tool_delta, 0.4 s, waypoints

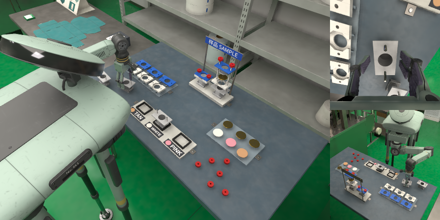R -219 843 1007, 0 100 0, -54 0 -84, 75. Base. Camera 899, 0 73 68, 100 0 0

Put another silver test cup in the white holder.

R500500500500500500472
